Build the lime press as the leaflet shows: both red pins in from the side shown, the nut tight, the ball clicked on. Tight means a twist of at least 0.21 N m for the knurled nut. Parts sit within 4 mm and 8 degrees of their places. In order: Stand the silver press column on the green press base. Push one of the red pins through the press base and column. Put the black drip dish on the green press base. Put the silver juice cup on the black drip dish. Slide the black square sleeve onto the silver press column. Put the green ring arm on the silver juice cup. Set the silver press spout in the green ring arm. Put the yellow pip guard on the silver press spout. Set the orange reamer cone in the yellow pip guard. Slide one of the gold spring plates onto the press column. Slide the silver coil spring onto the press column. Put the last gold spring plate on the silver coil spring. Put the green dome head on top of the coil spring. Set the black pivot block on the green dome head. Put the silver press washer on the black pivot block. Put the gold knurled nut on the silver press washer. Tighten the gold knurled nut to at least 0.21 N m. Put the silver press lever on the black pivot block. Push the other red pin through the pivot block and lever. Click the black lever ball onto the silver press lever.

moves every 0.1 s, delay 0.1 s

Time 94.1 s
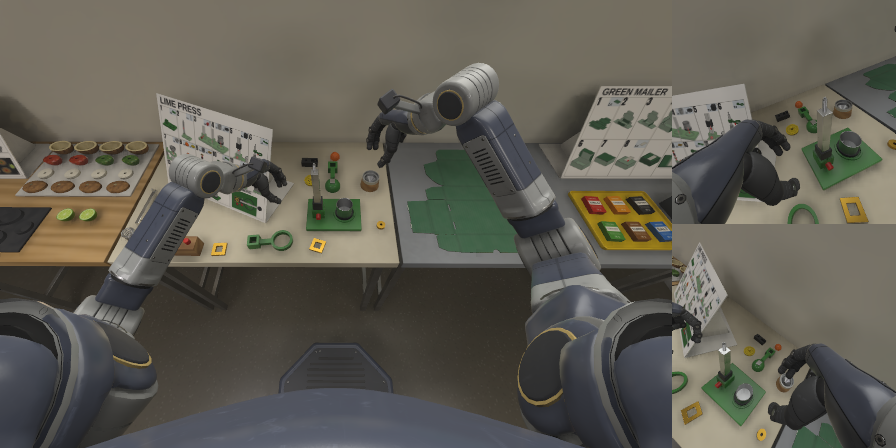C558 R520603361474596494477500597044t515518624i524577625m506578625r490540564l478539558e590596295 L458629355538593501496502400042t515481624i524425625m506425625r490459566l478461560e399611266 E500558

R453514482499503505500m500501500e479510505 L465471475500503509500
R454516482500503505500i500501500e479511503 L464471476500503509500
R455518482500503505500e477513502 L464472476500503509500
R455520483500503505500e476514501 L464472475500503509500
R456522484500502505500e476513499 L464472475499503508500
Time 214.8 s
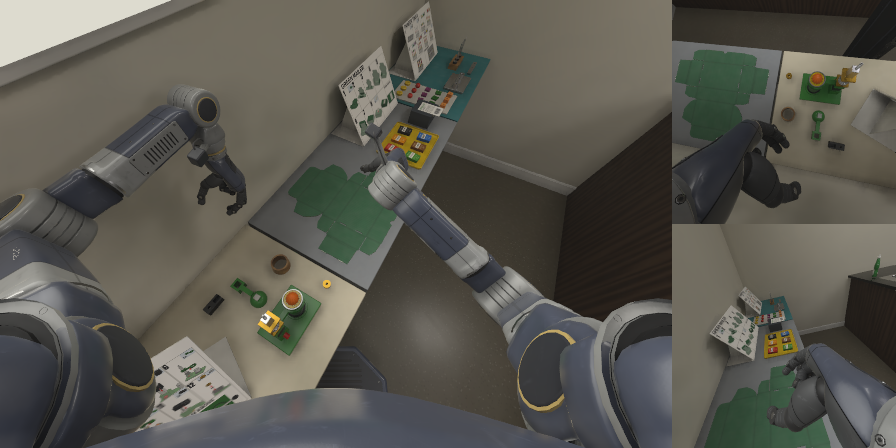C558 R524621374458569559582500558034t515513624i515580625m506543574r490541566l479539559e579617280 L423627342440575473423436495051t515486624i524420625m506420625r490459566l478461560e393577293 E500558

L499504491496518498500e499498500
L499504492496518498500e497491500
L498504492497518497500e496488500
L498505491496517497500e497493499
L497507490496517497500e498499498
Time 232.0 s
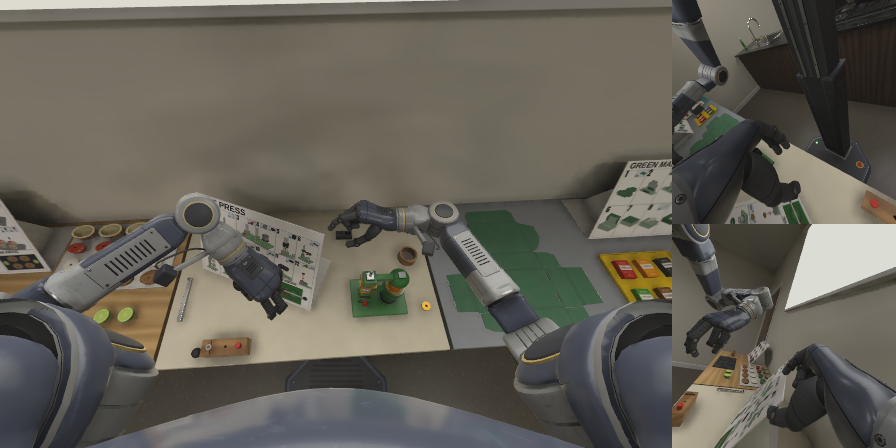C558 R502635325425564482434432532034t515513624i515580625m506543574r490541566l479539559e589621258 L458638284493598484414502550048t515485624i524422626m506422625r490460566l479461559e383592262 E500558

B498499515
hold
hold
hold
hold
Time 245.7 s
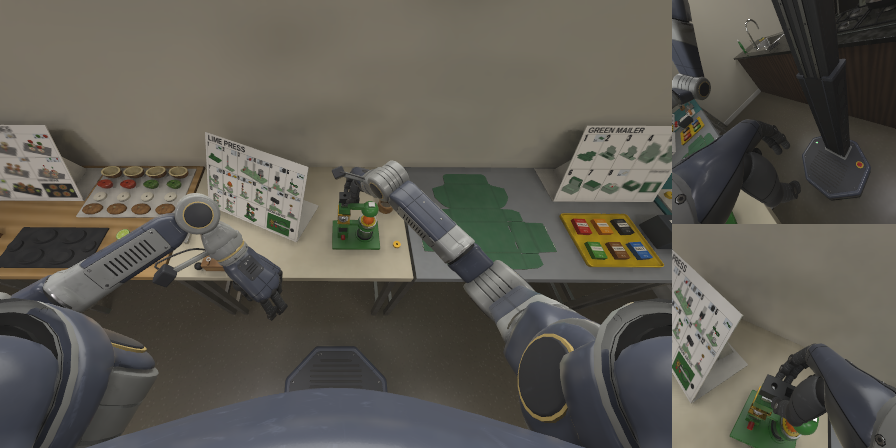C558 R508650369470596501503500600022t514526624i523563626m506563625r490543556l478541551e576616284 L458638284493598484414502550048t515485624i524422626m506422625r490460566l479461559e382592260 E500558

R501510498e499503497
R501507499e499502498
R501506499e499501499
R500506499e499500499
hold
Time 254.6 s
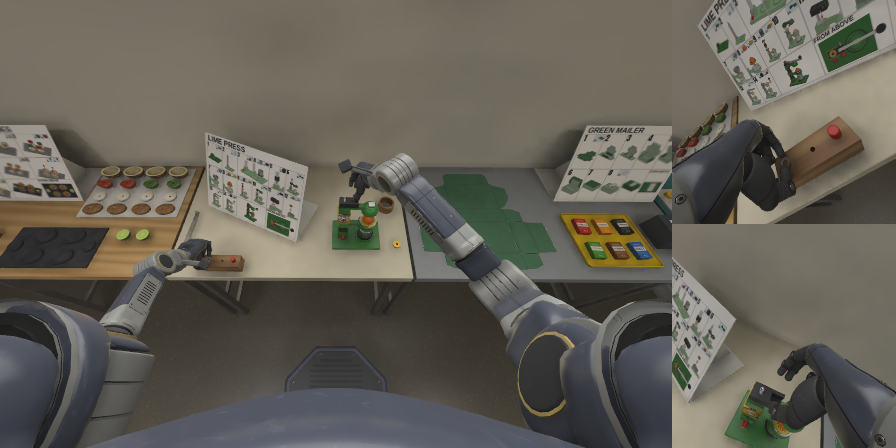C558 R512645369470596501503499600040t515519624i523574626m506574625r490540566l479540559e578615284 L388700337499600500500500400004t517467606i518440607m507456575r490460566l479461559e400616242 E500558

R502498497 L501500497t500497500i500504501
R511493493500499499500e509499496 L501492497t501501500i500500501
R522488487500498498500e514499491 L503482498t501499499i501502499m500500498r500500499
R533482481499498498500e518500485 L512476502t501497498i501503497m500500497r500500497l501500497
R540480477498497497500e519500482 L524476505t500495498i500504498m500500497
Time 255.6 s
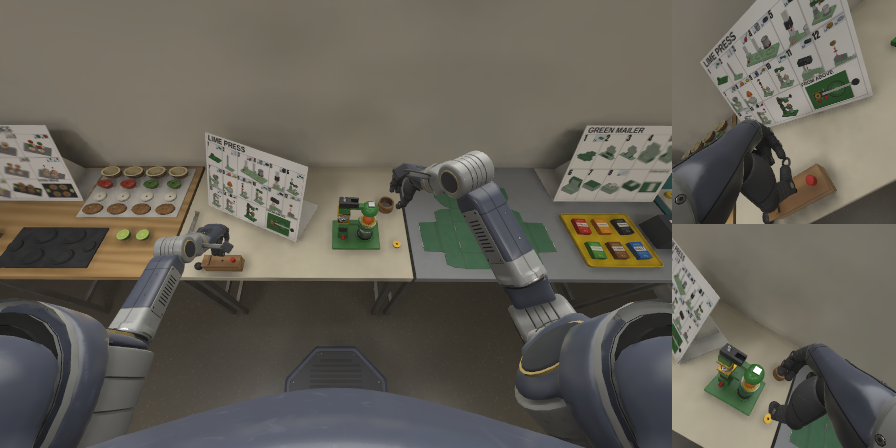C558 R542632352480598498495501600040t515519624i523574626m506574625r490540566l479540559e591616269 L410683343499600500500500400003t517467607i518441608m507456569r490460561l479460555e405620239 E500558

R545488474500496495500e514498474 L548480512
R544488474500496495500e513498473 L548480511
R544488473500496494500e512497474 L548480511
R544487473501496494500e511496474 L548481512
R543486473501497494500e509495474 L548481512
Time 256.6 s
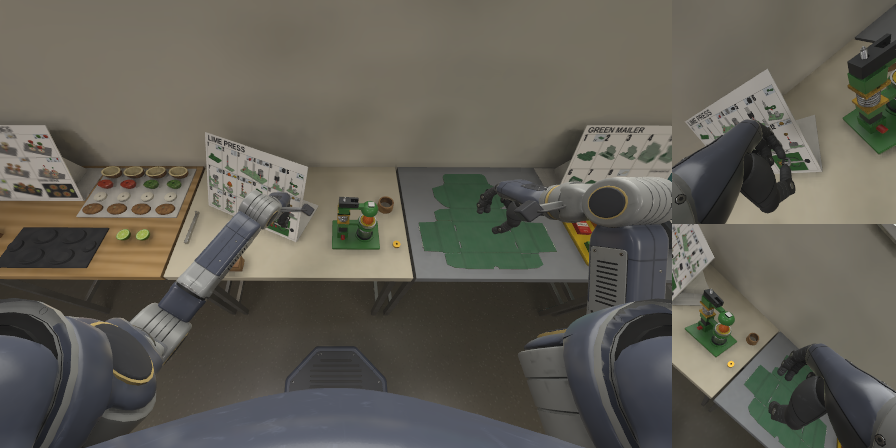C558 R587618326499600500482500598040t515519624i523574626m506574625r490540566l479540559e601613240 L462663357499600500500500400003t517467607i518441608m507456567r490459560l479460554e416623265 E500558

R503497497500500499500 L548484512e514485542
L549484512e520484541
L549484512e525484538
L548485511e528483535
R499500498 L546486510e530482531
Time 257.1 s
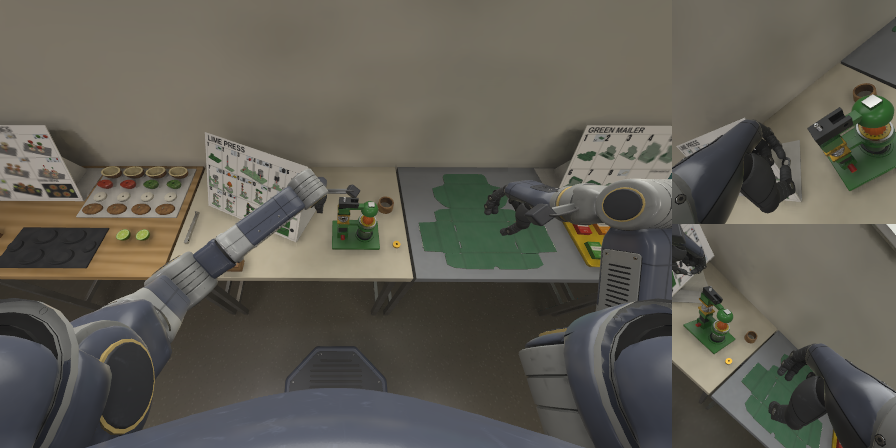C558 R589617325500600501482499598040t515519624i523574626m506574625r490540566l479540559e602612238 L489654364499600500500500400003t517467607i518441608m507456567r490459560l479460554e426615287 E500558

L537489509501500499500e526485523
L526492506
L513495502
hold
hold
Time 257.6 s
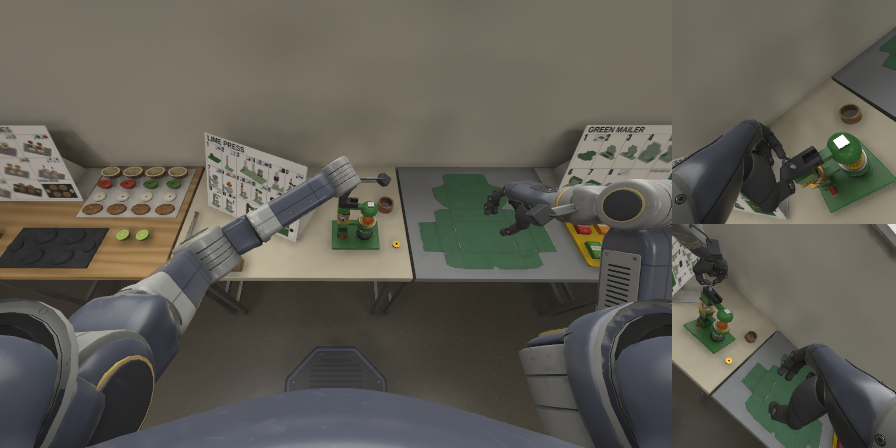C558 R589617325500600501482499598040t515519624i523574626m506574625r490540566l479540559e601612238 L504650368500600500500500400003t517467607i518441608m507456567r490459560l479460554e437608298 E500558

hold
hold
hold
L498500499
L497500499
R498499498
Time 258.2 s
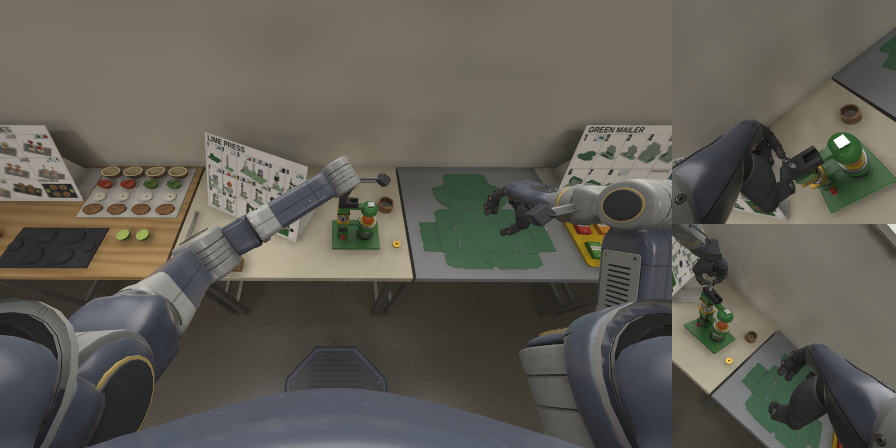C558 R589617325500600501482499598040t515519624i523574626m506574625r490540566l479540559e601612238 L504650368500600500500500400003t517467607i518441608m507456567r490459560l479460554e437608298 E500558

hold
hold
hold
L499503500501500500500
L498507500503500500500
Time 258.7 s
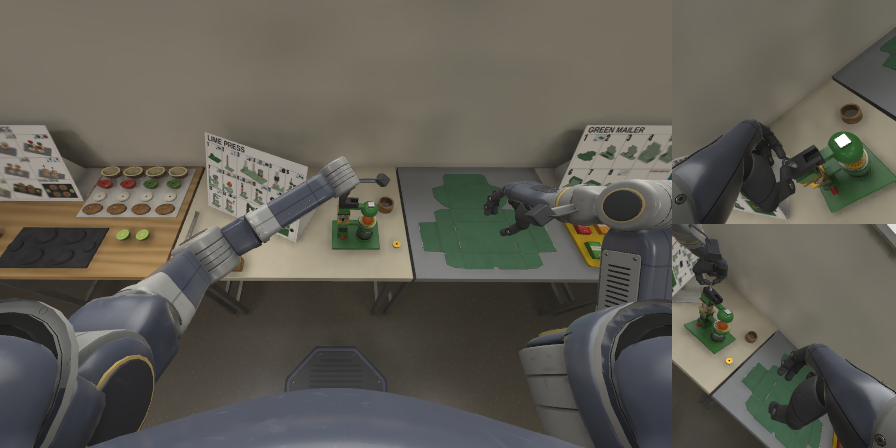C558 R589617325500600501482499598040t515519624i523574626m506574625r490540566l479540559e601612238 L504650368500600501500501400003t517467607i518441608m507456567r490459560l479460554e437608298 E500558

L498508500
L499506500
L499506499
L499506498
L499506499
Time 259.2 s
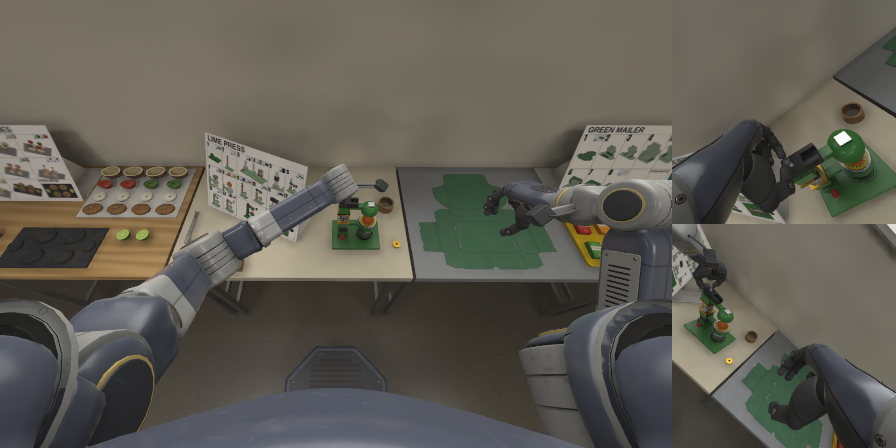C558 R589617325500600501482499598040t515519624i523574626m506574625r490540566l479540559e601612238 L504655369500600503500503400002t517467607i518442608m507456567r490459560l479460554e437610297 E500558

L499506499
hold
Lt501497498m500500501
hold
hold
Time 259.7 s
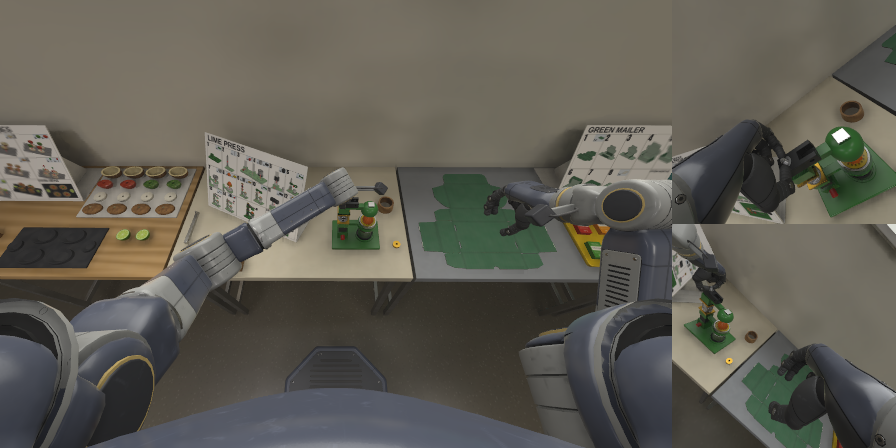C558 R589617325500600501482499598040t515519624i523574626m506574625r490540566l479540559e601612238 L504657369500600503500503400002t517466606i518442608m507456568r490459560l479460554e438611296 E500558

Lt501498499i500501499
Lt500499500i500501500
Lt500501500i500499500m500500499
Lt500503500i500497500
Lt500505500i500496500
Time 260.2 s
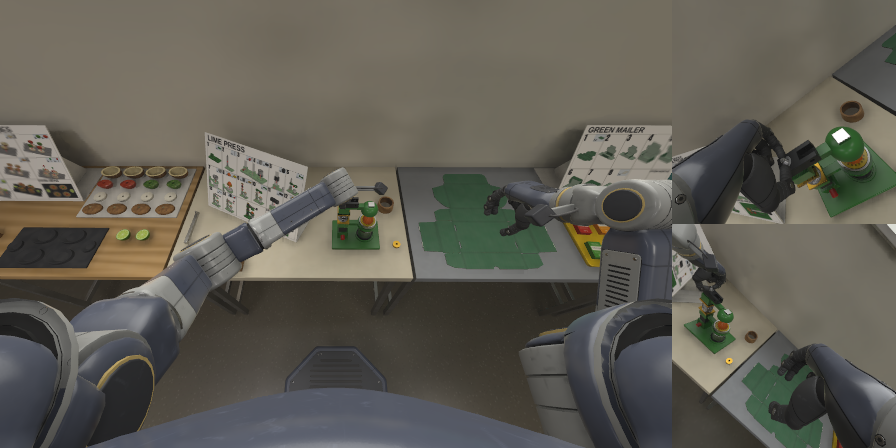C558 R589617325500600501482499598040t515519624i523574626m506574625r490540566l479540559e601612238 L504657369500600503500503400003t517467606i518442608m507456568r490459560l479460554e438611296 E500558

Lt500506501i499493500m500500501r500500501l500500501
Lt500504500i499495500m500500504r500500502l500500502
Lm500500505r500500504l500500503
Lm499500505r500500504l500500502
Lr500500502l500500502
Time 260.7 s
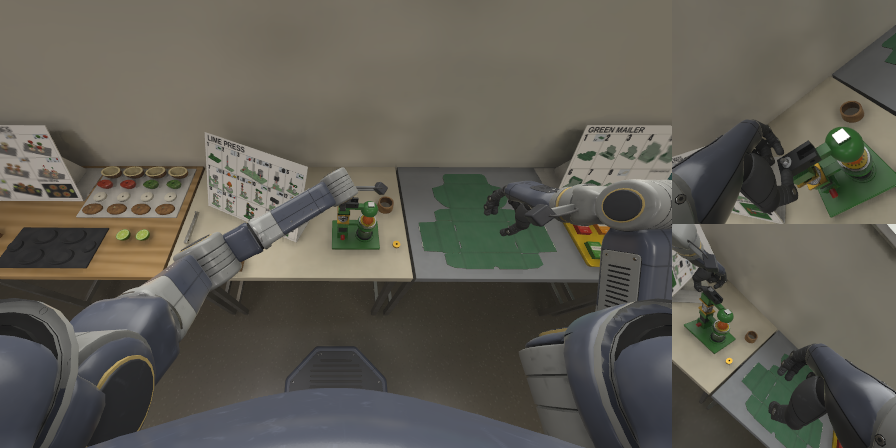C558 R589617325500600501482499598040t515519624i523574626m506574625r490540566l479540559e601612238 L504657369500600503500503400012t517473606i517434608m507456571r490459563l478460557e438611296 E500558

Lr500500502
Lm500500501
Ll501500501
R497503501t500498500i500502500m500503500 L499496499
R491513506500501500500 L499486498l500501501
R485524512500502500500 L499478498t500499500l500501501
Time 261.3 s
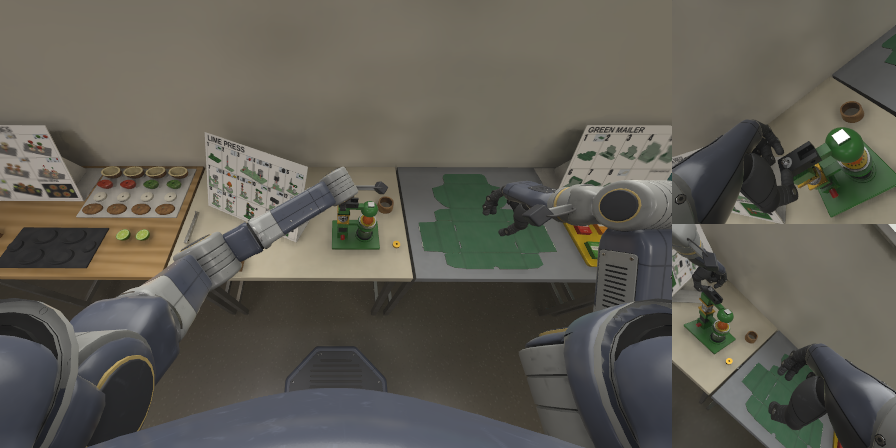C558 R588618325500600501482499598041t515519624i523575626m506575625r490540566l479540559e601613238 L504655369500600503500503400013t517473606i517434608m506457574r490459566l479460559e437610296 E500558

R480534517500503500500 L499477498
R477540519500503500500e480515505 L498482498
R477542520500503499500e480514504 L498490499
R478543519500503499500e478514504
R479544518501503500500e477513504
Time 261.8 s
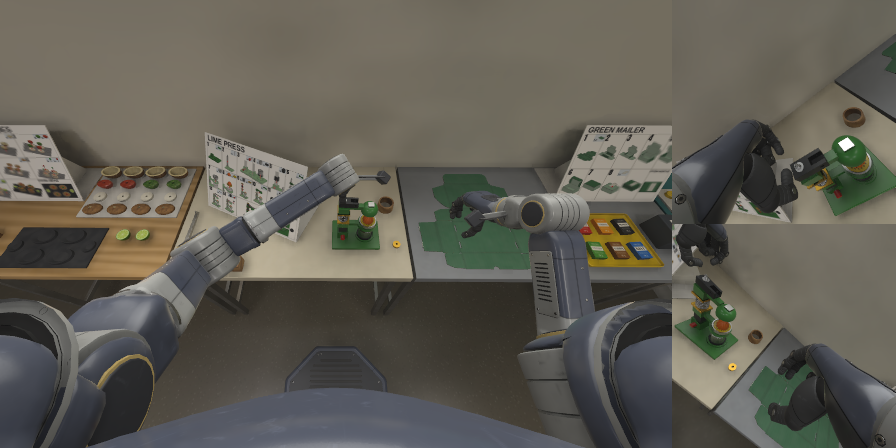C558 R578639335500600499488501599044t515518624i523576626m506577625r490540566l479540559e591620240 L504647368500600503500503400012t517472606i517434608m506457574r490459566l478461560e437609298 E500558

R479544518501503500500e479512504
R480544517501503500500e481510506
R481545517501503500500e484508508
R481546517500503499500e487506510
R481546516500503499500e490504512
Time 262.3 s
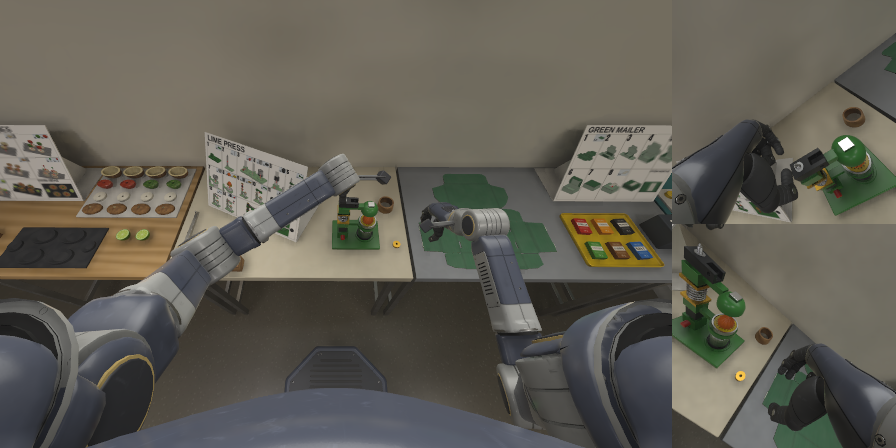C558 R567663346499600499493501600044t515518624i523576626m506577625r490540566l479540559e581626243 L504647368500600503500503400012t517472606i517434608m506457574r490459566l478461560e437608298 E500558

R482546516501503500500e492502514
R483546516501503500500e495500517
R484545515501503500500e497499520
R486541513501503500500e498499521
R489532510e498498519
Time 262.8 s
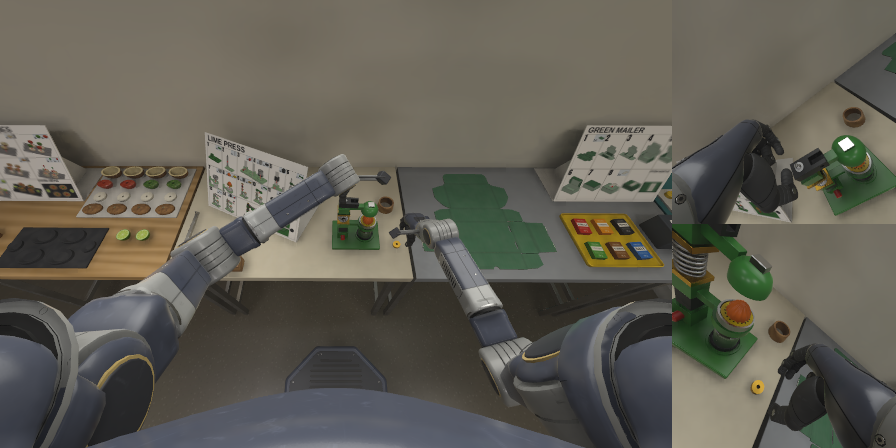C558 R558689354500600499498501600044t515518624i523576626m506577625r490540566l479540559e577627252 L504647368500600503500503400012t517472606i517434608m506457574r490459566l478461560e437608298 E500558

R493521507501502500500e498498514
R497509503e499499508
R499501500
hold
hold
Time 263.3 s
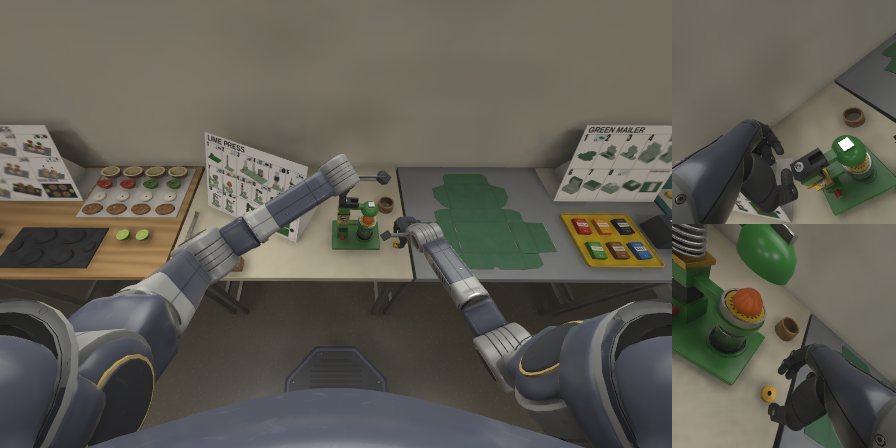C558 R555697357500600499500501600044t515518624i523576626m506577625r490540566l479540559e577626257 L504647368500600503500503400012t517472606i517434608m506457574r490459566l478461560e437608298 E500558

R501510500 L500499499
R502520500501500499500
R502519500
R500514499
R500511499
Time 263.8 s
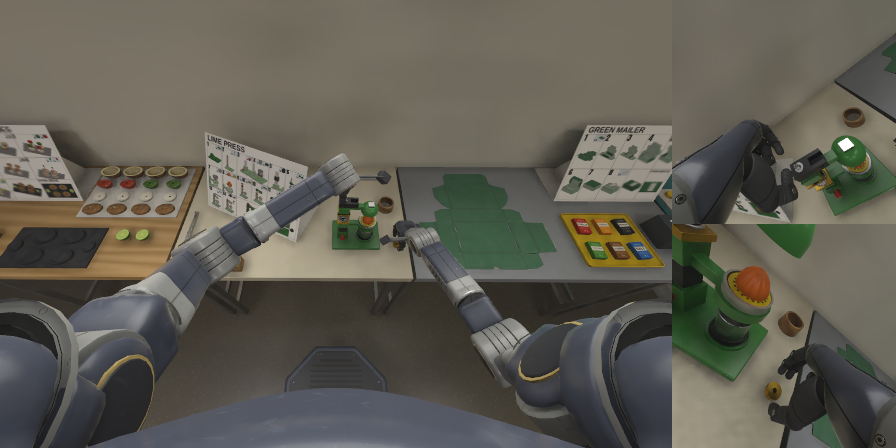C558 R556704357500600500500500600044t515518624i523576626m506577625r490540566l479540559e576626259 L504647368500600503500503400012t517472606i517434608m506457574r490459566l478461560e437608298 E500558

R500510499
R500506499
hold
R499499499
hold
R499499499
hold
Rt500505501i500494500m500495500
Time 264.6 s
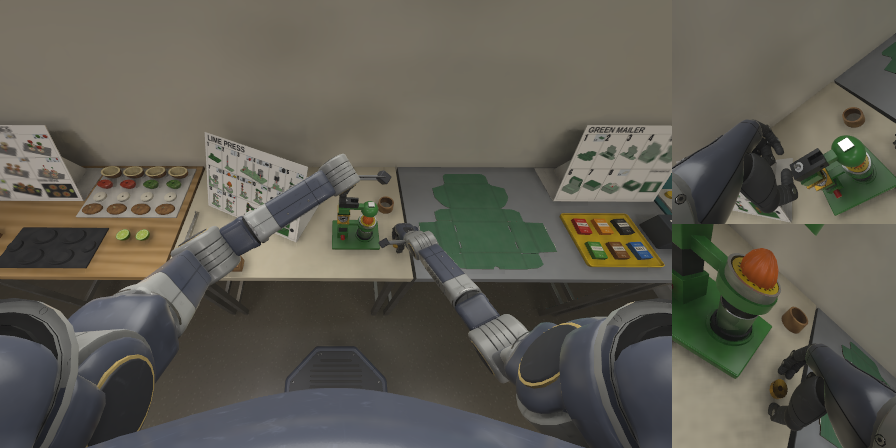C558 R556708357500600500500500600044t515518624i523576626m506577625r490540566l479540559e575626261 L504647368500600503500503400012t517472606i517434608m506457574r490459566l478461560e437608298 E500558

hold
Rt500505500i500494500m500495500
Rt500506500i500494500m500495500
Rt500505500i500494500m500495500
Rt500505500i500494500m500495500
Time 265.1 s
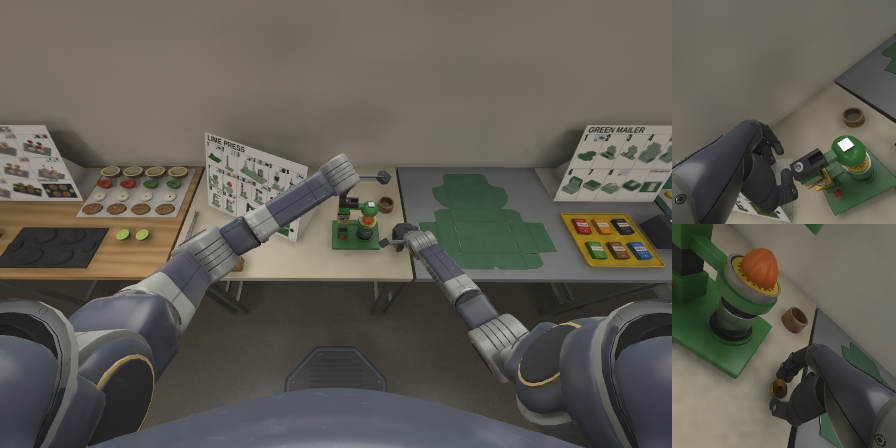C558 R556708357500600500500500600029t515525625i524567626m506569625r490540566l479540559e575626261 L504647368500600503500503400012t517472606i517434608m506457574r490459566l478461560e437608298 E500558

Rt500506500i500494500m500495500
Rt500501500i500499500m500495500
Ri500499499m500495500
Rt500504499i500496499m500499500
Rt501513497i499492498m500497498r500500499l500500499
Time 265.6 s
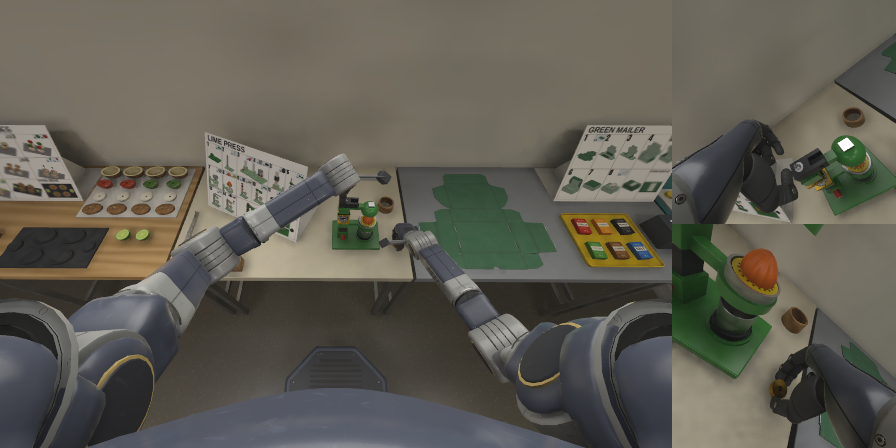C558 R556708357500600500500500600023t515526625i524565626m506563626r490540566l479540559e575626261 L504647368500600503500503400012t517472606i517434608m506457574r490459566l478461560e437608298 E500558

Rt502521494i499489497m500494497r500500497l500500497
Rt502523493i498488496m500492496
R499493499r500500497 L493497496e493499500
R499483499i497487496m499492497r500500497l501501498 L483494491500501500500
R499474499500499500500t504522493l501501498 L471491486500502500500
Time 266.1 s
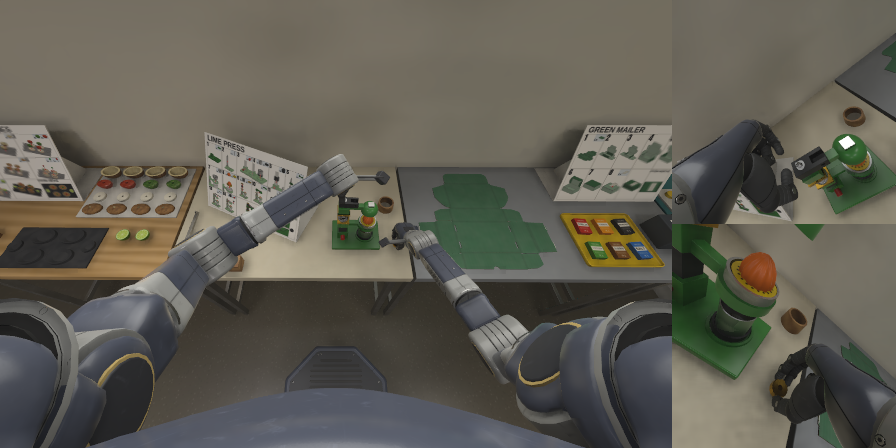C558 R556706357500600500500500600019t514529624i525564626m507563625r490540563l479540556e575626260 L502646367500600503500503400012t517472606i517434608m506457574r490459566l478461560e436608297 E500558

R498468499r500500497l501501498e507498495 L462488482500502500500
R496461499i498486496r500500497l500500498 L457486480500502500500
R495454500499499501500t504522493m500492497l500500498 L456486479499502500500
R493449501499498501500i498485495r500501498l500500498 L456487478499502500500e472507473
R491448502499497500500 L456486479499503500500
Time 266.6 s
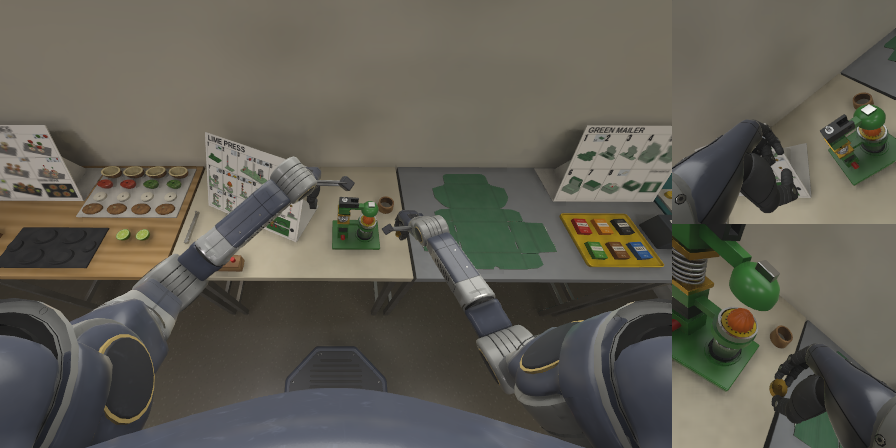C558 R554686358500600500498500600019t514529624i525564626m506562625r490540559l479541553e578626257 L481639358500600503496503400012t517472606i517434608m506457574r490459566l478461560e422614286 E500558

R487449503498498500500e513491517 L456486479
R482450505498498501500t504523493r500501499l500501499e514488523 L456486479499502501500
R478452506499497501500e511487528 L456486479499503501500
R472456507499496501500e507485532 L456486479
R466461509499496501500i496485495r499501499e502484536 L456487479498502500500
